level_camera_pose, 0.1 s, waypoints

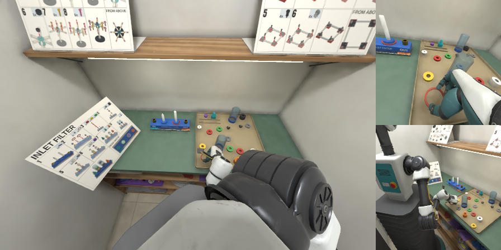R 108 676 330, -33 93 18, 48 0 88, 25, tips 16 17 124, 16 71 125, 6 43 68, -10 40 61, -21 40 55. Base. Head -38 50. Camera 720, 0 77 64, 100 0 0
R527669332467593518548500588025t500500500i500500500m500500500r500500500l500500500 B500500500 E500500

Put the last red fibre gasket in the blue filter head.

R525663334467593518547500588010t500510499i501490498m500500498r500501499l500499499 E501500
